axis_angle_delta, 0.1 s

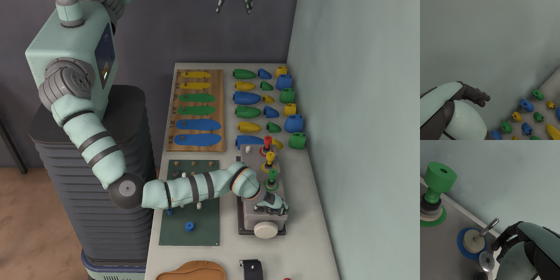R 582 -359 953, 2 10 -99, 99 -17 0, 23, tips 13 15 91, 13 64 91, 5 37 63. L 471 143 1347, 0 0 -100, -100 0 0, 81, tips 13 10 103, 18 -89 104, 3 -90 105. Base. Camera 411 -997 1873, -1 72 -70, 100 1 0

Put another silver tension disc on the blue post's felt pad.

right position: 0.0 0.0 -0.1; gripper: 1.6; thumb: 0.1 0.5 0.0; index: 0.1 -0.5 0.0; middle: 0.0 0.0 0.0
left position: 0.0 0.0 0.0
base: 0.0 0.0 0.0
